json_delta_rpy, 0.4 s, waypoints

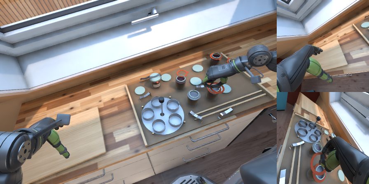R 393 -303 149, 11 10 -99, 69 71 14, 0, tips 17 35 106, 19 53 107, 7 44 68, -10 41 60, -21 40 55. L 463 336 306, 0 0 -100, -100 0 0, 96, tips 15 12 123, 21 -106 124, 4 -106 125, -13 -107 122, -28 -104 102. Base. Camera 149 156 720, 60 -23 -77, -53 -84 -16

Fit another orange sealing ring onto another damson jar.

{"right": {"position": {"x": 43.8, "y": 69.1, "z": -0.1}, "rotation": {"roll": 2.3, "pitch": -3.0, "yaw": -4.1}, "grip": 0.01, "thumb": {"thumb_x": 0.2, "thumb_y": 2.1, "thumb_z": -1.0}, "index": {"index_x": 0.2, "index_y": -1.4, "index_z": -0.6}, "middle": {"middle_x": 0.0, "middle_y": 0.0, "middle_z": -1.3}, "ring": {"ring_x": -0.1, "ring_y": 0.2, "ring_z": -0.3}, "little": {"little_x": 0.0, "little_y": 1.0, "little_z": -1.0}}, "left": {"position": {"x": 0.4, "y": 1.1, "z": -0.2}, "rotation": {"roll": -0.1, "pitch": 0.0, "yaw": 0.0}, "thumb": {"thumb_x": -0.1, "thumb_y": 0.0, "thumb_z": 0.0}}, "base": {"forward": 0.1, "left": 0.1, "turn_left": 0.0}}
